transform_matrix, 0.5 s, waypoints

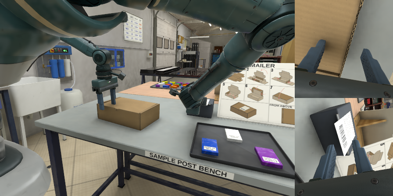R 631 -270 957, 95 4 -31, 31 -1 95, 30. L 453 92 941, 8 0 -100, -99 9 -8, 63. Base. Camera -108 -389 1157, 87 43 -25, 45 -89 0
right matrix: -0.032 0.310 0.950 0.631 0.999 -0.009 0.036 -0.270 0.019 0.951 -0.310 0.957; gripper: 0.030
left matrix: -0.089 -0.993 0.081 0.453 -0.996 0.090 -0.002 0.092 -0.005 -0.081 -0.997 0.941; gripper: 0.063
base: 0.000 0.000 0.000

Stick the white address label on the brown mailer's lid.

right matrix: -0.031 0.311 0.950 0.657 0.999 -0.009 0.036 -0.272 0.020 0.950 -0.311 0.946; gripper: 0.026
left matrix: -0.090 -0.993 0.070 0.453 -0.996 0.090 -0.002 0.092 -0.004 -0.070 -0.998 0.936
base: 0.000 0.000 0.001
